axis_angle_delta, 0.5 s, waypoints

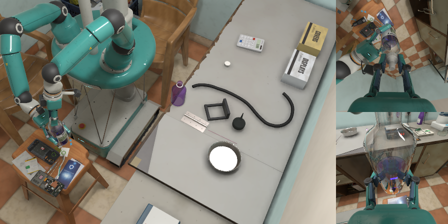R 554 199 108, 16 93 -34, 98 -18 -2, 58. L 551 188 236, 26 -4 -96, 59 80 12, 28. Camera 995 888 1403, -51 -23 -83, -49 87 5

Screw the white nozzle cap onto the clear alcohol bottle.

right position: -0.1 0.1 0.1; rotation: -0.07 -0.97 0.24 1.1; gripper: 4.8
left position: 0.4 -0.1 -0.4; rotation: 0.17 0.99 0.00 14.8; gripper: 1.6
